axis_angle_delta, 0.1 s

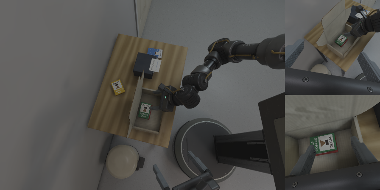R 486 -251 127, 63 -15 -77, -23 -97 0, 72. L 445 15 403, 41 -68 -61, -91 -29 -29, 110. Base. Camera 525 -33 953, 2 -29 -96, -100 1 -2

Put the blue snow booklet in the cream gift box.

right position: -3.3 -4.5 -0.1; rotation: -0.31 -0.81 0.50 0.8
left position: 0.0 -0.1 0.0; rotation: 0.67 -0.64 0.36 0.1
